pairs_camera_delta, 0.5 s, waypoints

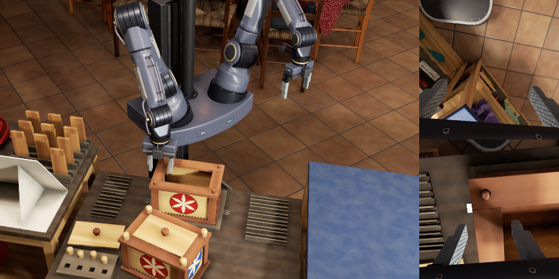R -169 99 1797, -4 78 62, 99 13 -10, 58. L 326 -190 1994, -5 78 62, 77 -36 52, 110. Base. Camera 1350, 4 -79 -62

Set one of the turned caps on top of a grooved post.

R: position x=-18 y=-21 z=-55 rotation rx=+0.1 ry=-6.2 rz=-5.0 grip=-22 | L: position x=+0 y=+0 z=+0 rotation rx=+0.0 ry=+0.0 rz=+0.0 | base forward=+0 left=+0 turn_left=+0.1
